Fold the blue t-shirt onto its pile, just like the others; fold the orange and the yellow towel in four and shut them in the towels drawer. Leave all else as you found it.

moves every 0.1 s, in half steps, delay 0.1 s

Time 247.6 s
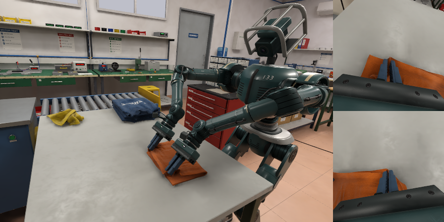C519 R485611438445575464444499583004e521533523 L506613396441569459444500583008e594534389

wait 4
R500504500500500498511 L500502500500500498507
hold
hold
hold
R500502502 L500500498
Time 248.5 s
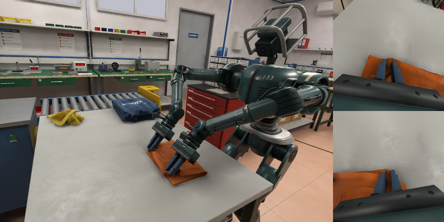C519 R485612438446576464444500583015e521534523 L506613396441570459444501583015e594534389

R498502504 L502500496
R496502504500500500506 L502502494500500500505
R496502504 L502502494
R498504504500500500506 L504502494500500500509
R498502504 L504500496
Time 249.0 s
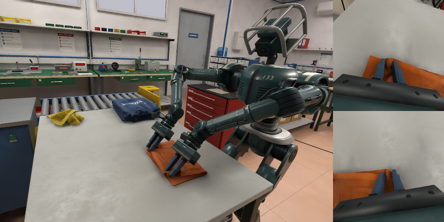C519 R484612439446576464444500583025e521534524 L507613395441570459444501583024e595534389

R498502504500500500505 L502500494500500500505
R496502506 L502500494
R496502504500500500505 L502502494500500500506
R496502506 L504502494
R498502504502500500505 L504502494500500500505
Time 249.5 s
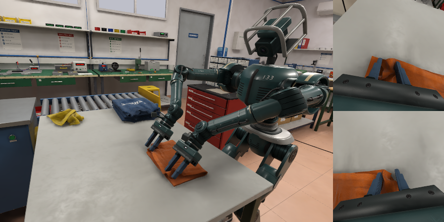C519 R483612440445575463444500583035e521534525 L508613394441569459444501583036e596533387

R496502506 L502500494
R498502504500500500505 L502500494500500500505
R496502506 L504500494
R498502504500500498505 L504500494500500500505
R496502506 L502500494
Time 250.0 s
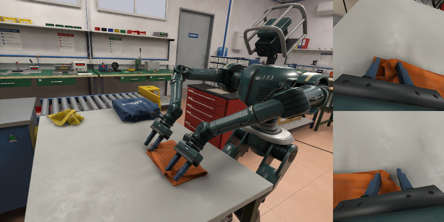C519 R482612442445575464444500583050e520534526 L509613392441569459444501583050e597533386

L502502496
hold
hold
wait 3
R496500506 L502500494
R493500510 L507498490
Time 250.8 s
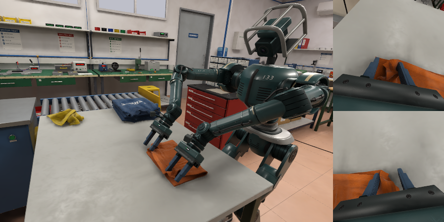C519 R482612442446576463444500583051e520534527 L510613392441569459444500583051e597533385

R491500516500498502500 L509498482
R489498521 L511498479500498500500
R487498525 L513498475
R485500523 L513498477
R483502525 L516500471
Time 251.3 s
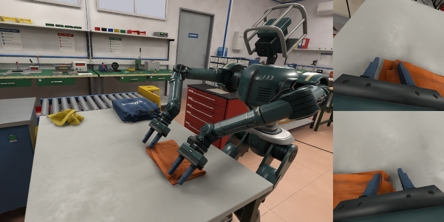C519 R480611447446575462443500582051e520533532 L512612387441569459443500582051e600533382

R482502527 L518502471
R482502529 L518504469e525510477
R487502525 L513502475e521512481
R489502519502500500500e501506518 L511500481e517506485
R491502514e499508514 L507498488502500498500e510498493
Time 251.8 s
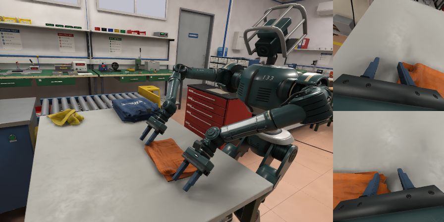C519 R476611454445575463443500582051e520533537 L517613380441569459443500582051e606534377

R493498510502500498500e500504506 L504496492502500496500
R498494506504500496500 L504492494502500496500
R500486504504500496500 L506484498502500496500
R502480504502500496500 L506478498504500494500
R504474506502500496500 L506474500504500494500
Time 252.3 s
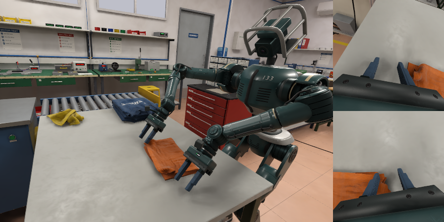C519 R475610455447577464443499582050e520533540 L518611378443572460443500582051e608532376

R506468506504500496500 L506470500502500496500
R506466506504500496500 L508468500502500496500
R506464504502500496500 L506466502504500494500e506470500
R506470504502500496500 L506470502
R506478502 L504478504502500498500
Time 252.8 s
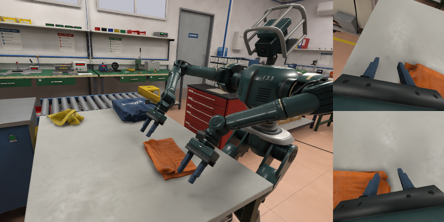C519 R476601457450580466443499582050e521527542 L520602378446576463443500582051e611525375

R504490500 L502490500
R500496500 L500496500500500498500
L500500500
hold
hold
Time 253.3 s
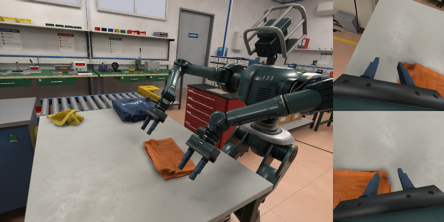C519 R477598458451581467443499582050e521526543 L520599379448577463443500582051e611523375

B503495500
R500500500 B509488500
R498502500500500498500 B515480500
B520474500
B522470500
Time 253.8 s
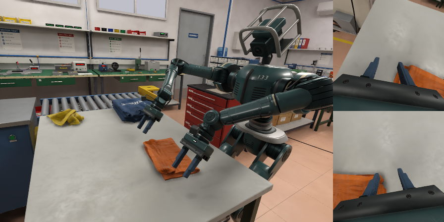C519 R470598460451581467443499582050e516526545 L514599382447577463443500582051e606523377

B522470500
B520473500
B516479500
B510487500
R502498500 B504495500
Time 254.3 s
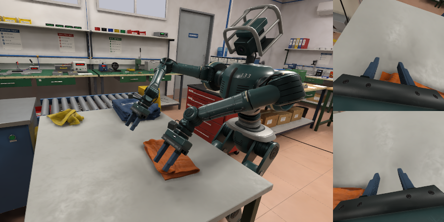C519 R454599467452581467443500582050e499526552 L497600389448577463443501582051e589523384

hold
hold
hold
hold
R500500500500498500497 L500500502
R504498506500492500500 L501498512502502496500
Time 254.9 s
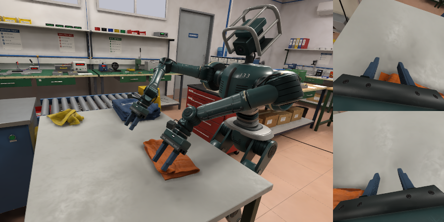C519 R454598468451581467443499582050e498526553 L497599389448577463443500582051e588523385

R509496513500486500495 L505494526504502492500
R513494519502476500500 L506490542507504490500
R519494523502468500494 L507488552507504486500
R519494525502466502500 L507490556509504484500
R521494525502464502495 L507492558509506484500
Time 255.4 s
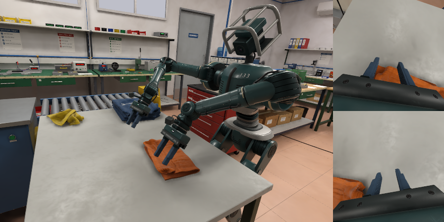C519 R456597471457581460430498571037e499525560 L498598397453582468445501584051e586521386

R521496523502464500500 L505494556509506484500
R521496521502464500494 L503494558509506484500
R521498519502464500500 L503496558509504484500e477492523
R523498517502464500495 L503498558509504484500e477492525
R523498517500466500500 L501498558509506486500
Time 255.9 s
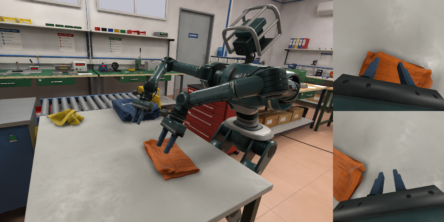C519 R462596477471581449411496544026e501525571 L499596413464590477450501586051e580519392

R523500517500466500496 L501498558509506484500
R525502515496466500500 L498500562509504484500
R529504516490466497496 L496504566507504484500
R531506518488466495500 L496506572507504484500
R531506516486466495497 L496506576509504486500
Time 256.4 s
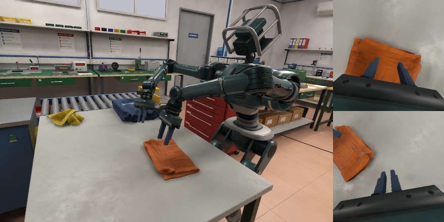C519 R469596482489579440401497515013e504530580 L499596429476596486454502589051e573520400

R531506514486466497500 L494508574509504486500
R531508514486466497500 L492510572509506486500
R529506514488466497500 L492512566507506484500
R525506511488466495490 L495514558507504484500
R520504507486466495500 L495516544509504486500
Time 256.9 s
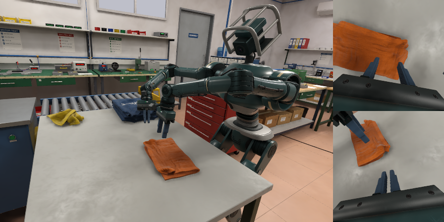C519 R477598486511572431401500484010e507538586 L498598449489599494458501591051e564525412

R514504505486468497500 L496520530509504486500
R508502502490476497500 L497532516505504490500
R504502502496486500500e493500488 L500544508502502494500
R502500500498494500500 L500546502
L500540500
